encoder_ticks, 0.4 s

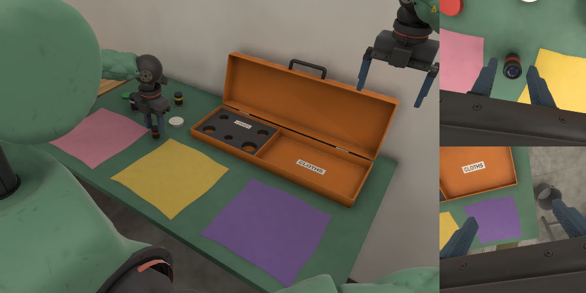R joints 115 51 -97 105 -72 98 -126, 732 -265 343, 0 0 -100, 0 -100 0, 110. L joints 94 70 -102 123 86 -82 53, 626 366 46, 0 0 -100, 0 -100 0, 44. Torso joints 553. Camera -16 -333 714, 64 44 -63, 57 -82 1
3355,2634,948,3243,1228,3166,614,110,3120,2843,883,3445,3030,1117,2649,44,553

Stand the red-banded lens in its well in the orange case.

3355,2634,948,3243,1229,3166,614,110,3114,2842,882,3443,3026,1122,2645,44,553
